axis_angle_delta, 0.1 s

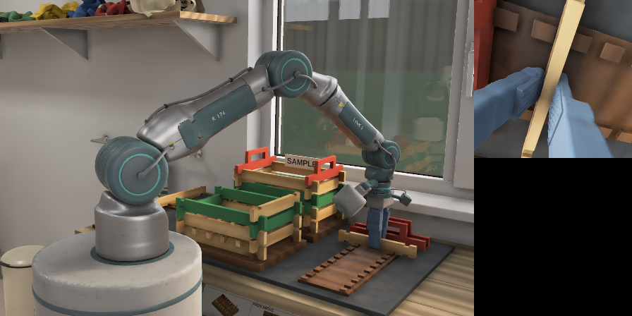R 703 -66 39, -1 0 -100, -94 -33 1, 11. Base. Camera -356 -987 526, 54 82 -18, 84 -55 1

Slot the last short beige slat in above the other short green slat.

position: 0.0 0.0 0.5; rotation: -0.29 -0.95 -0.08 0.1; gripper: 0.0
base: 0.0 0.0 0.0
